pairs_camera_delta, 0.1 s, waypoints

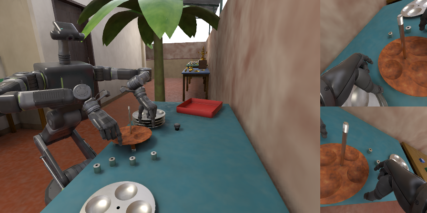R -203 141 720, 9 92 38, 83 14 -55, 56, tips 15 -2 124, 15 95 125, 6 44 74, -10 41 66, -22 39 60. L -70 84 892, -3 98 22, -78 -16 60, 57, tips 15 2 125, 15 -95 126, 6 -44 74, -10 -40 66, -21 -39 59. Base. Camera 407, -3 -95 -30

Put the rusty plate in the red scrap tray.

R: position x=+5 y=+13 z=+9 rotation rx=+0.0 ry=+0.0 rz=+0.0 grip=-3 thumb thumb_x=+0 thumb_y=+2 thumb_z=+0 index index_x=+0 index_y=-2 index_z=+0 middle middle_x=+0 middle_y=+0 middle_z=-1 ring ring_x=+0 ring_y=+0 ring_z=-1 little little_x=+1 little_y=+0 little_z=-1 | L: position x=-5 y=+16 z=+0 grip=-2 thumb thumb_x=+0 thumb_y=+0 thumb_z=+0 index index_x=+0 index_y=+0 index_z=+0 middle middle_x=+0 middle_y=+0 middle_z=+0 little little_x=+0 little_y=+1 little_z=-1 | base forward=+0 left=+0 turn_left=+0.0
